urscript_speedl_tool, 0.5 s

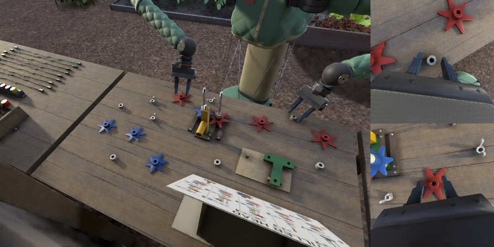R -56 656 707, -17 83 -53, -95 0 31, 47. L 444 671 548, -50 83 -24, -44 0 90, 46. Camera 698, -5 79 61, 100 6 0

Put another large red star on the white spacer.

speedl(in_tool([-0.014, 0.000, 0.023, 0.00, 0.00, 0.00]), a=5) # right
rq_move(147) # right
speedl(in_tool([0.000, 0.000, 0.000, 0.00, 0.00, 0.00]), a=5) # left
rq_move(147) # left
